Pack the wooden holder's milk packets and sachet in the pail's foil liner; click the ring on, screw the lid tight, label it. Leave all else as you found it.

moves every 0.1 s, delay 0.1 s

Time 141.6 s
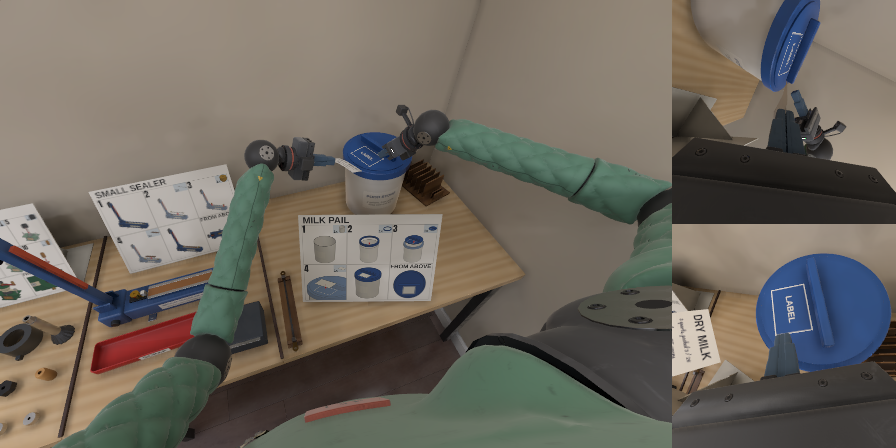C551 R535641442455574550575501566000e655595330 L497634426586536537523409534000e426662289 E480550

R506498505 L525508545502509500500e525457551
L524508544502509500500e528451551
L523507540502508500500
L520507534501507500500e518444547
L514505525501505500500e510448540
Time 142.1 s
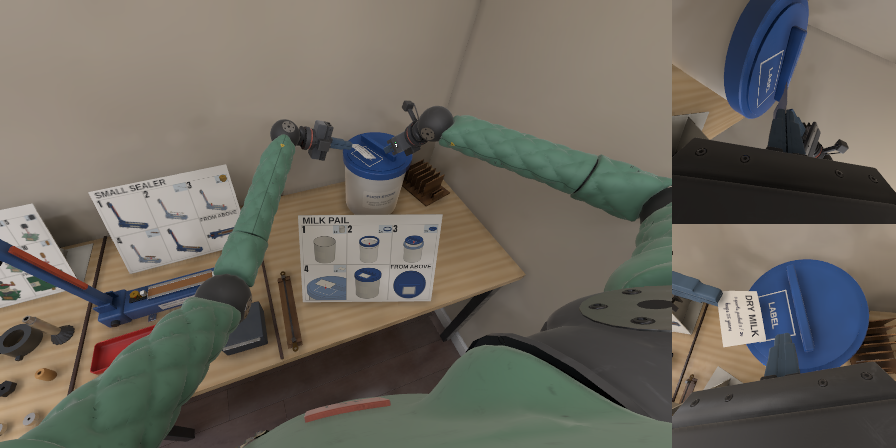C551 R539641445458574552578500563000e655594330 L511639450592534522528408526000e437640314 E480550

L506503515501503500500e508460528
L501501505
hold
L499498498
hold
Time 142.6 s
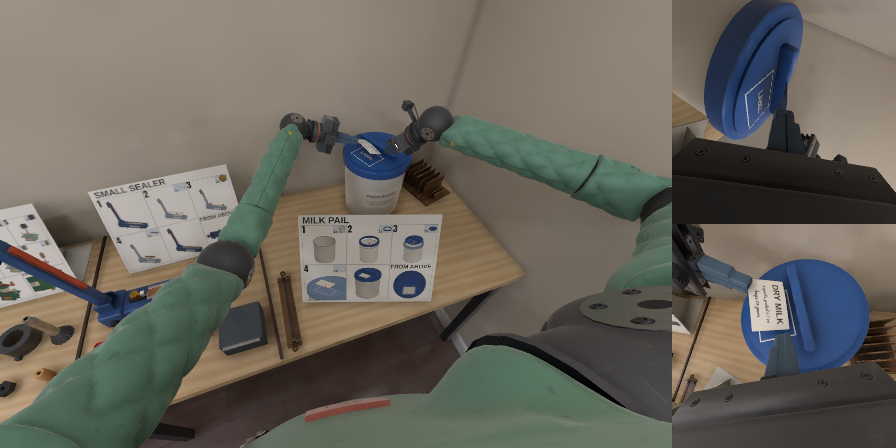C551 R539641445458574552578500563000e655594330 L515641458593533516529407523000e439627323 E480550

R500499499
hold
R498499499 L498498499
hold
hold
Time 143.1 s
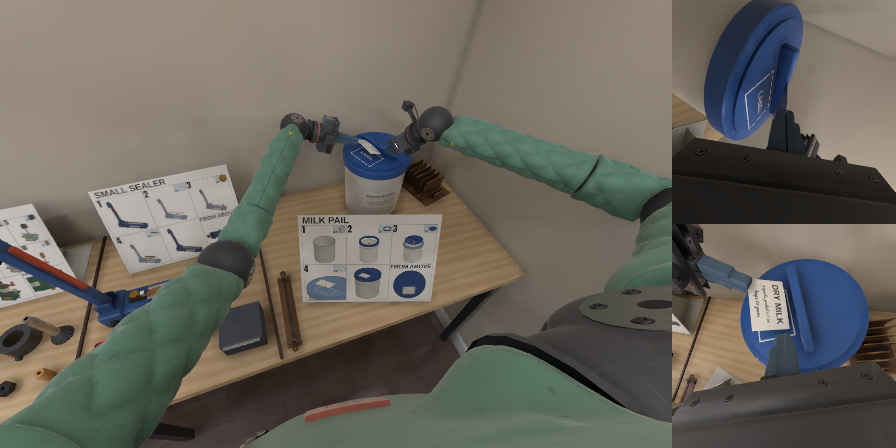C551 R539641445458574552578500563000e654594330 L515641459593533517529407524000e439627324 E480550

hold
R494500504 L498505496
R488502510 L498511495500499500500
R484503515 L498513496
R482503518 L499510498
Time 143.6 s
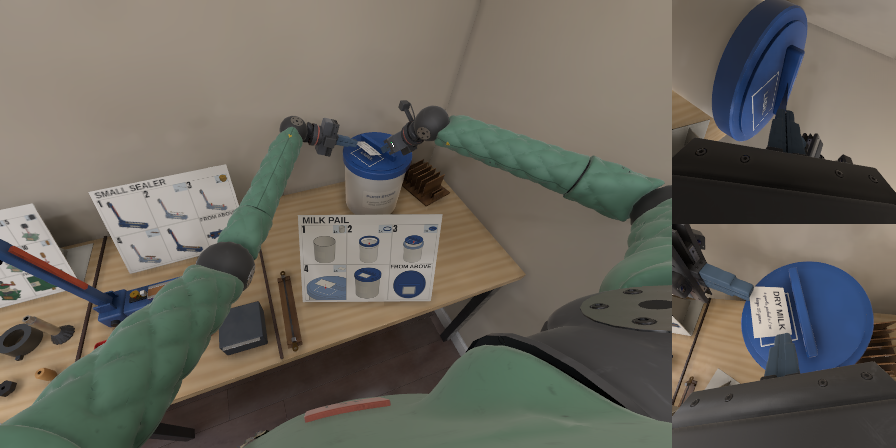C551 R536642448458574552578500563000e651597333 L515644458593533517529407524000e439629323 E480550

R481503518 L500509498
R483504517 L500508497
R487505513 L499507497
R490508508 L499505497
R495509504
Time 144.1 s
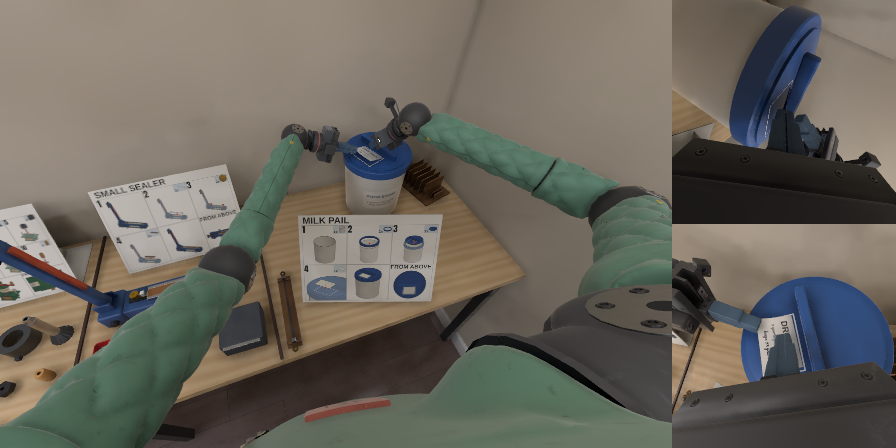C551 R528645457458575552578500563000e641605339 L515650457593533517529407524000e440629322 E480550

R497510501
R499510499 L499498498
R499508498
R500505499
R500504499
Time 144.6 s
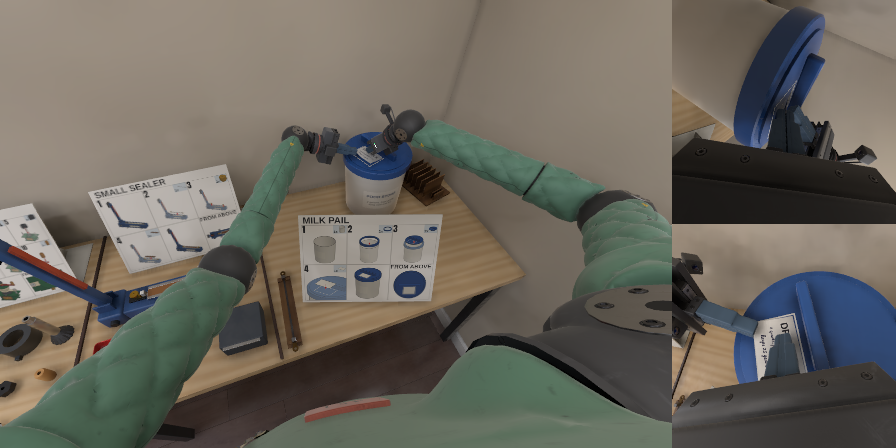C551 R526651459458574552578500563000e639608340 L515651457593533517529407524000e440630322 E480550

R499502498
R499503498500500500500
hold
hold
L499496498500500500512
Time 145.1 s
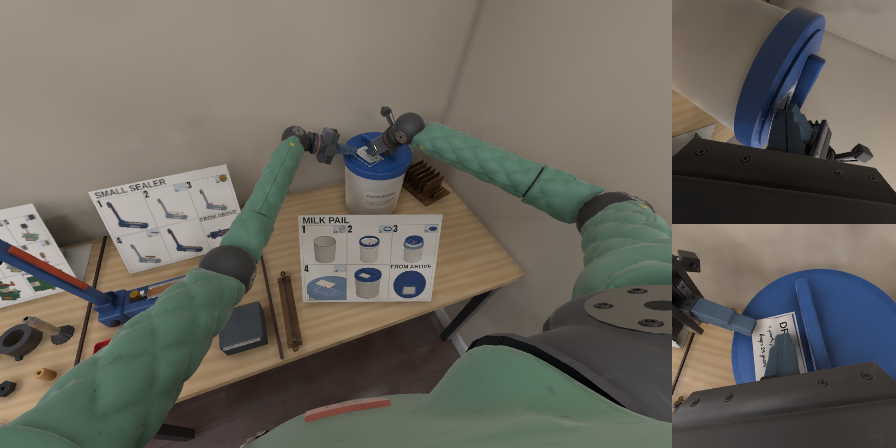C551 R526653459458574552578500563000e639608340 L515652458593534518529407524000e440629322 E480550

L499495498
L499495498
L497498497
L491497496
L485497495
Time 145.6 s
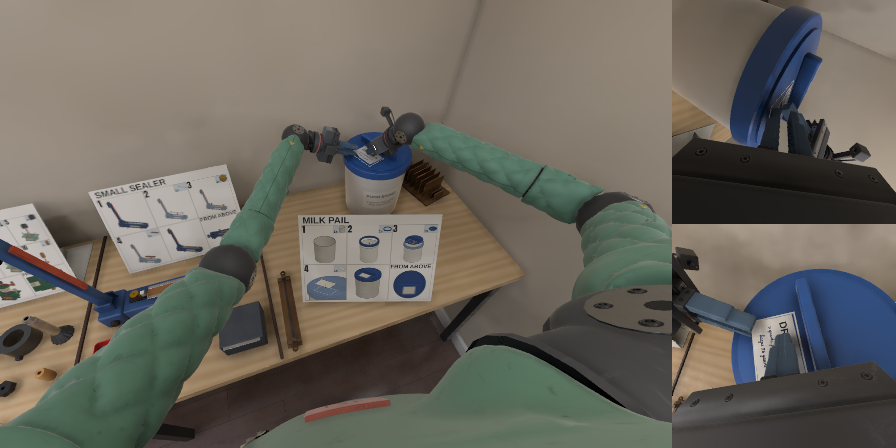C551 R526653459458574552578500563000e639609340 L515650458593534518529407524012e440629322 E480550

L482495493
L481493489
L476488482e488510492
L471482476500500499540
L468481473500500499540
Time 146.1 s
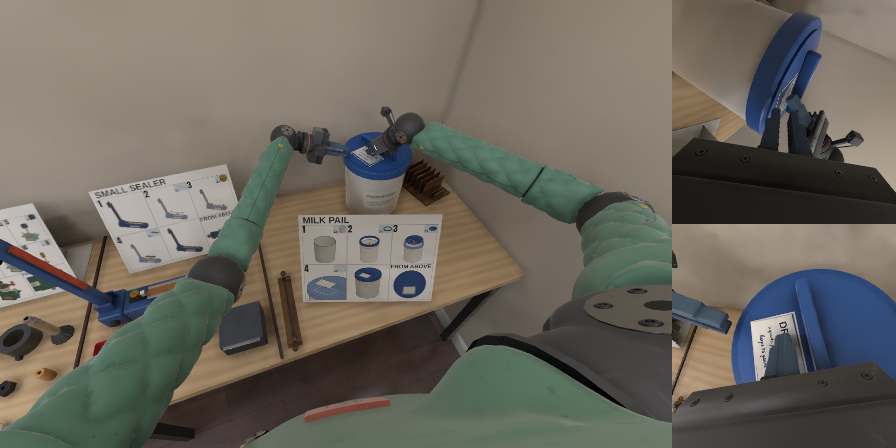C551 R526653459458574552578500563000e639609340 L506648453592534518529407524012e432635318 E480550

L470481475500500500540
L478485480500500500540
L485490486500501499526
L493495493500501499500
hold
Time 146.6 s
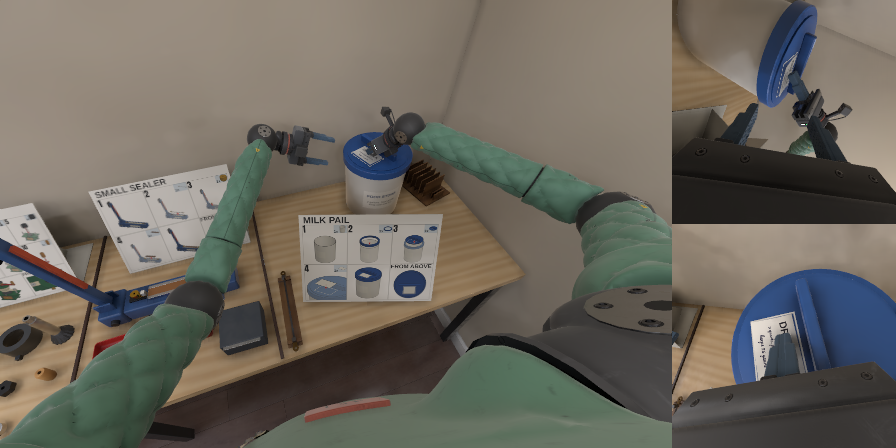C551 R527653460458574553578500563000e639609340 L493640443592534518529407524070e421644309 E480550

hold
hold
hold
hold
R500498498
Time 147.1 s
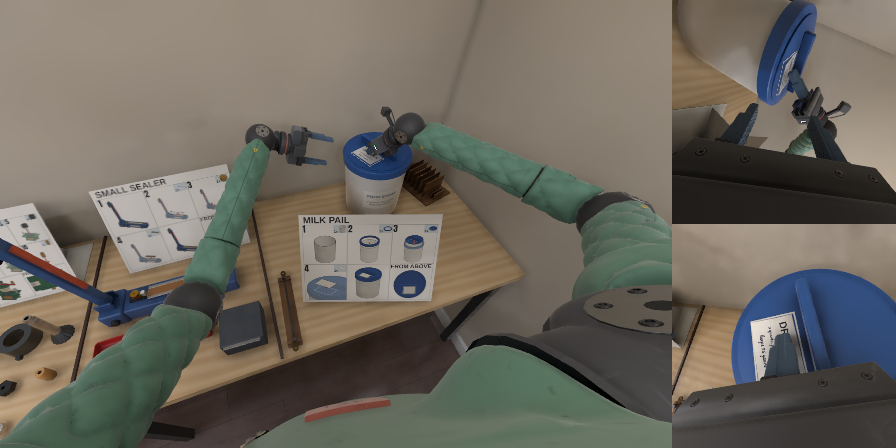C551 R526653460458574552578500563000e639609340 L492640442593533518529407524070e421644309 E480550

R499494497
R494491494
R488490489
R485494486
R486499487
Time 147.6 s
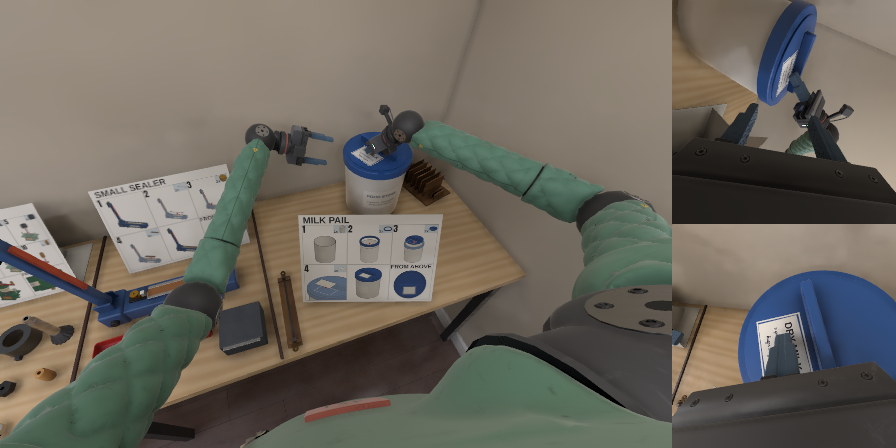C551 R524650457458574552578500563000e639608340 L492640442593533518529407524070e420645308 E480550

R491504492
R496507497e492504504
R499506499
R500503499
R500503498
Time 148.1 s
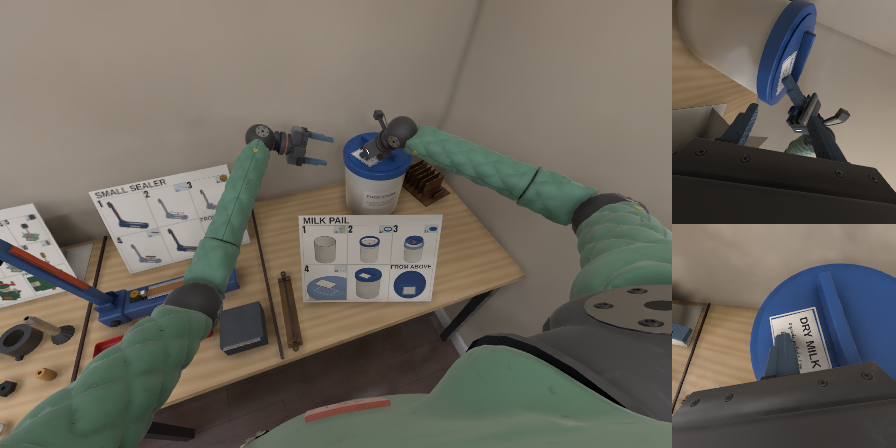C551 R520653455458574552578500563000e638610340 L492640442593533518529407524070e421645308 E480550

R500502498
R500499498
R501494497
R504491493
R508490488
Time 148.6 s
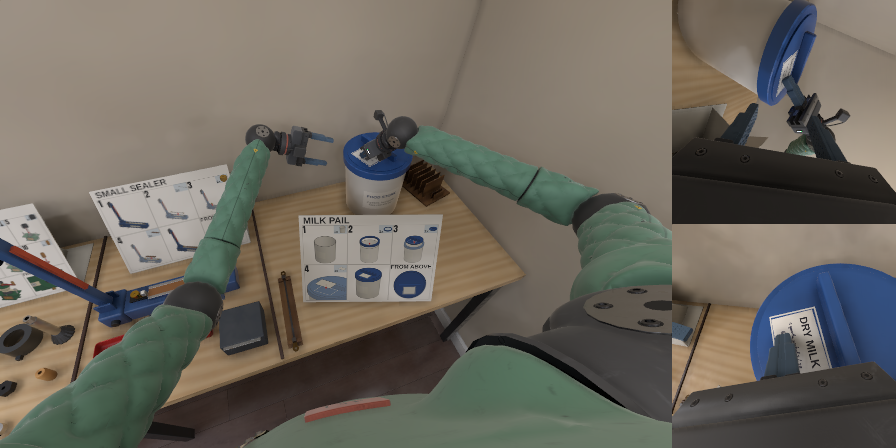C551 R521653454458574552578500563000e638610340 L492640442593533518529407524070e421645308 E480550

R510495485
R510499486
R505504491
R501506496
R499506499
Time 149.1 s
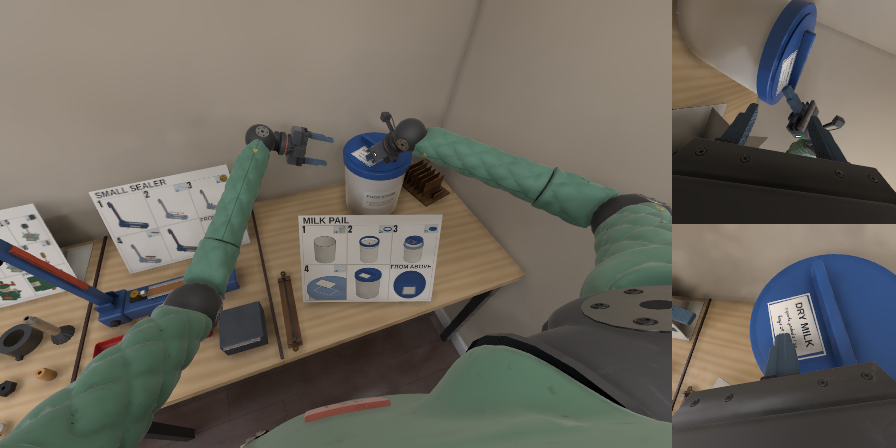C551 R525652449458574552578500563000e643607337 L492640442593533518529407524070e420645308 E480550

R499504500
R500503499
R500502499
R500499499
R501494500
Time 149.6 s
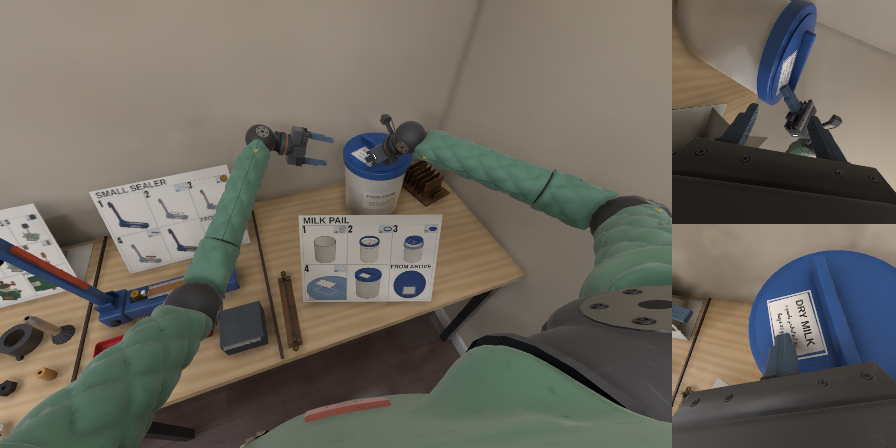C551 R525653449458574552578500563000e643607337 L492640442593533518529407524070e421645309 E480550

R505491503
R510490507
R513494508
R511499507
R506504504
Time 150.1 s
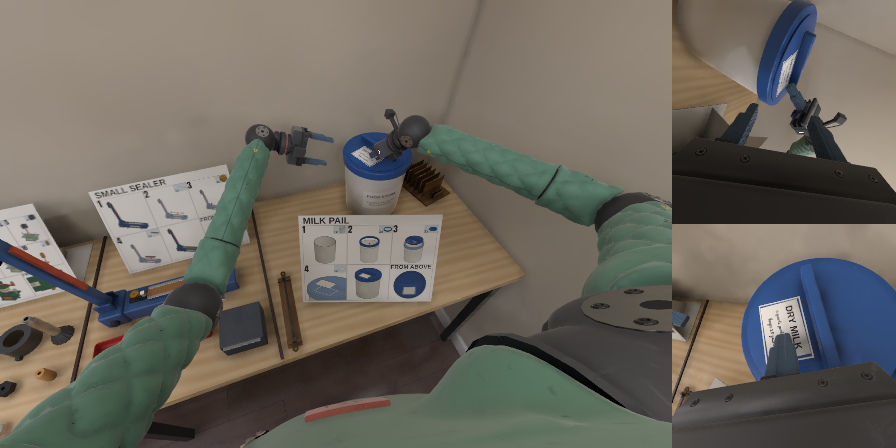C551 R529651452458574552578500563000e645605336 L492640442593533518529407524070e421645308 E480550

R501506501
R500506499
R500503499
R500503498
R500502498
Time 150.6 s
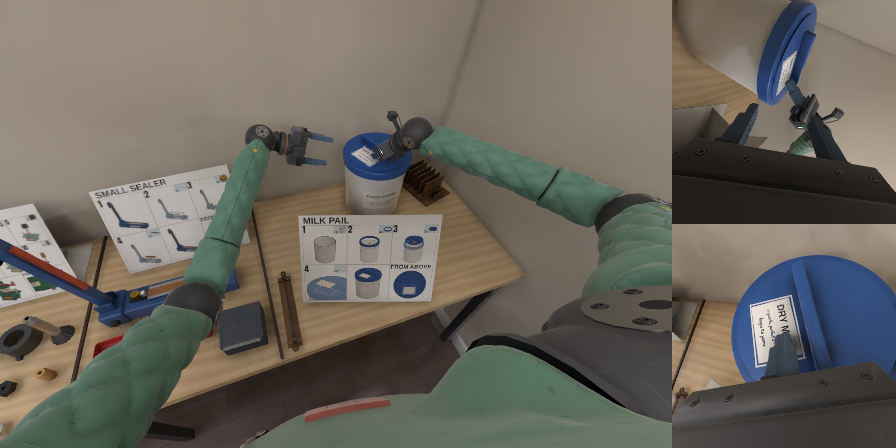C551 R531653454458574552578500563000e645606336 L492640442593533518529407524070e421645308 E480550

R500499498
R498494500
R491491509
R482490519
R477495524
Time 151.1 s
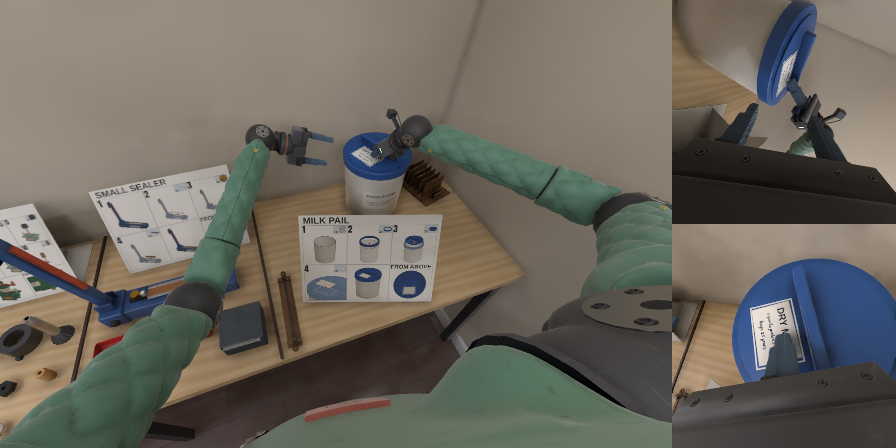C551 R529652456458574552578500563000e643606337 L492640442593533518529407524070e420645308 E480550

R479499523
R488504513
R496505503
R501505497
R501503497
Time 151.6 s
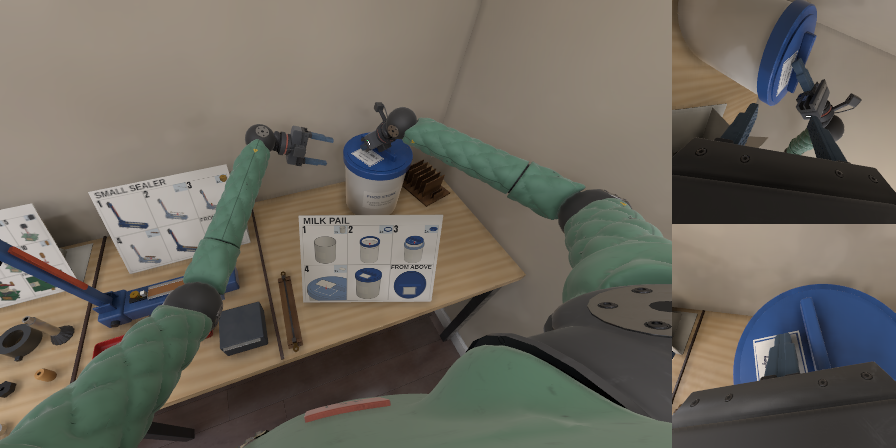C551 R522653465458575552578500563000e633611344 L492640442593533518529407524070e421645308 E480550

hold
hold
R499499498
R499494498
R494491494
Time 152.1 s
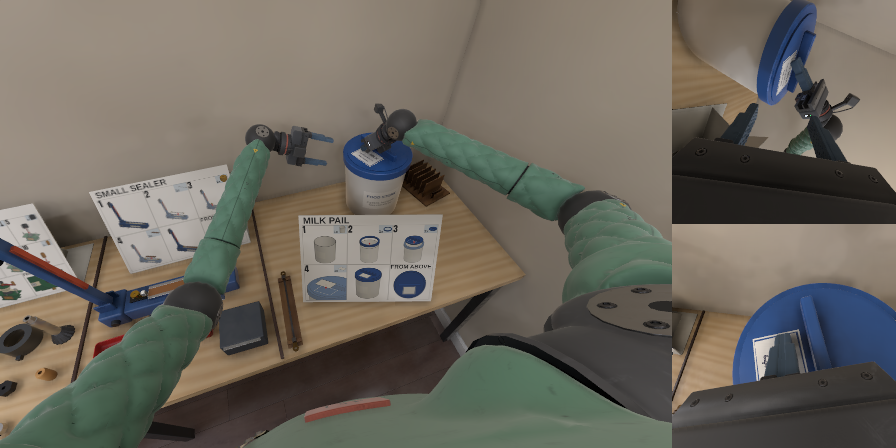C551 R522653465458574552578500563000e633611344 L492640442593533518529407524070e421645309 E480550

R489490490e493500506
R486495487
R487499488
R492503492
R497506496
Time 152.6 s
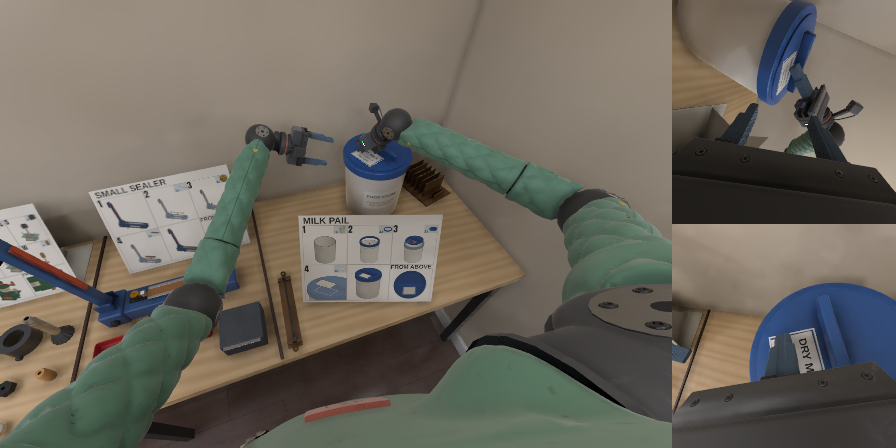C551 R517651461458574552578500563000e632611345 L492640442593533518529407524070e421645308 E480550

R500506498
R500504499
R499503499
hold
hold
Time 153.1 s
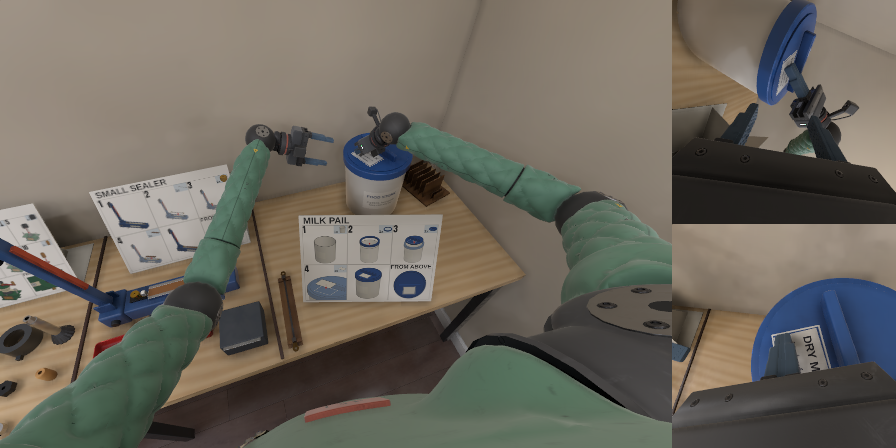C551 R516653461458574552578500563000e632612345 L492640442593533518529407524070e421645309 E480550

hold
R500496498
R500488497
R502477492
R505470484500500500540
R508469478500500500540
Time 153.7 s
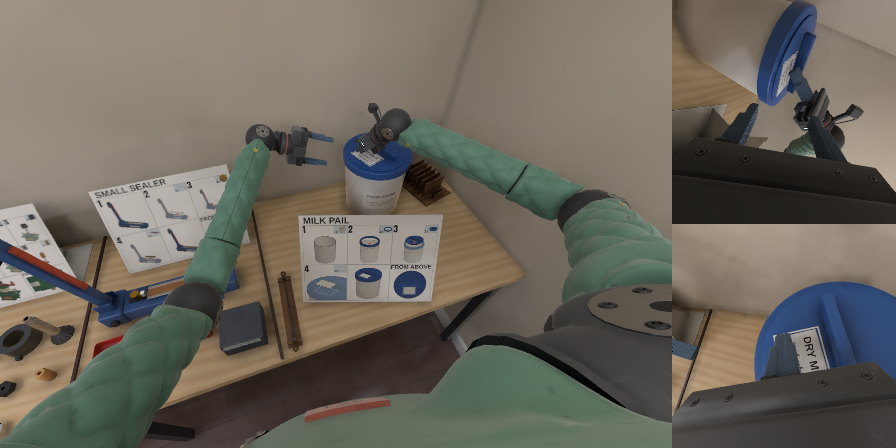C551 R517649459458574552578500563000e633610344 L492641442593533518529407524070e421644308 E480550

R509470475500500500540
R508473477500500500540
R507477480500500500524
R505483486
R503488491
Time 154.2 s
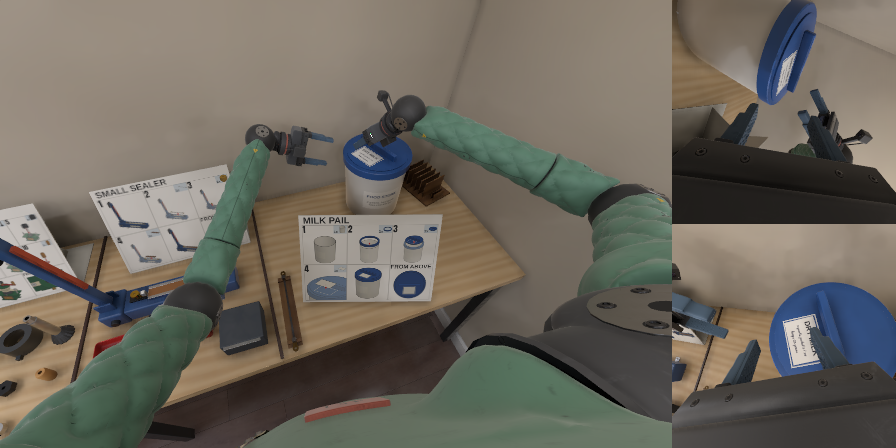C551 R521634448458574552578500563070e643603340 L492640442593533518529407524070e420645309 E480550

R500493494
hold
hold
hold
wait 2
R500497498
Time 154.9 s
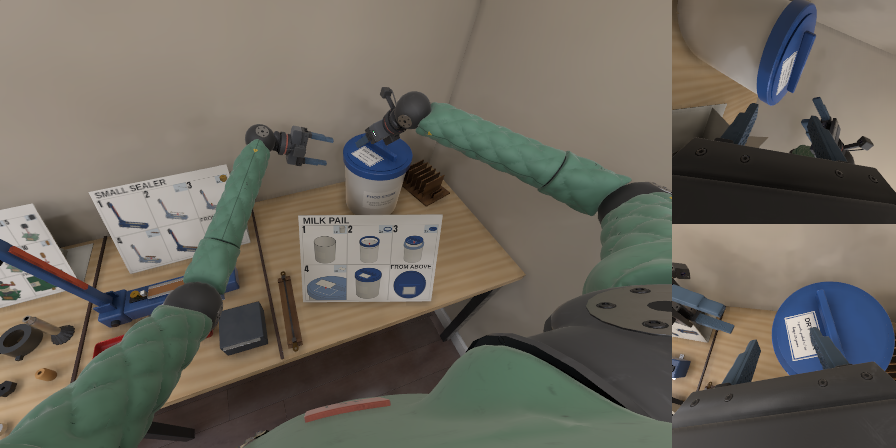C551 R522632446458574552578500563070e645601339 L492640442593533518529407524070e421645308 E480550

hold
hold
hold
hold
hold
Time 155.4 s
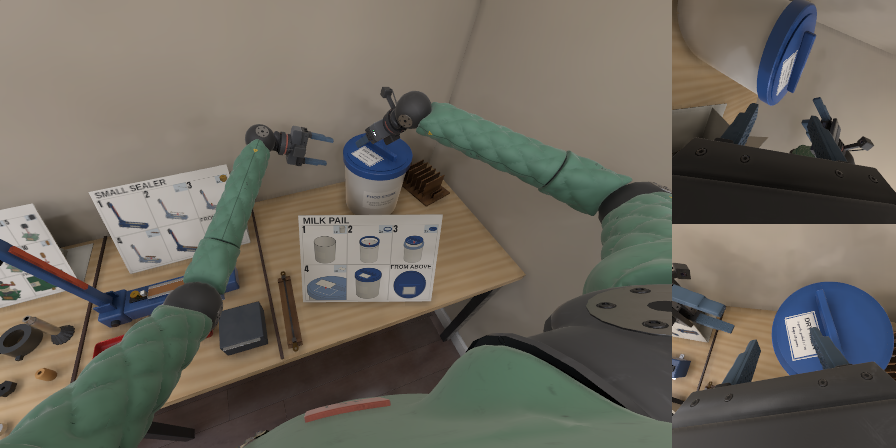C551 R522631446458574552578500563070e645601339 L492640442593533518529407524070e421645308 E480550

hold
hold
hold
hold
hold
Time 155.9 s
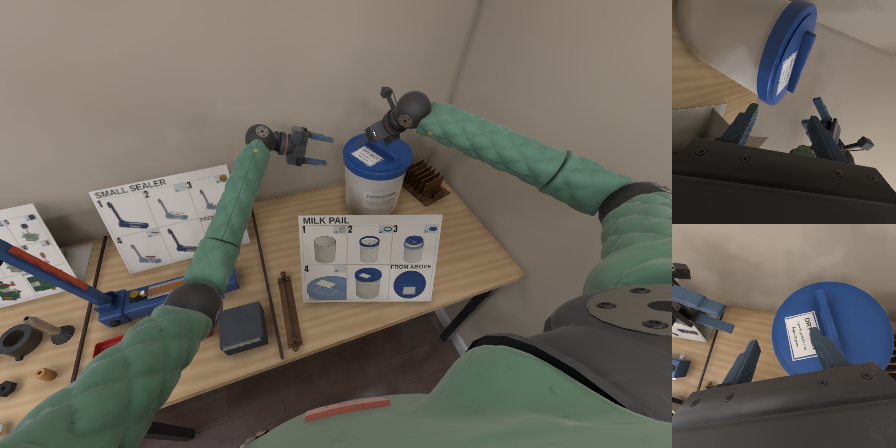C551 R522631446458574552578500563070e645601339 L492640442593533518529407524070e421645308 E480550

done
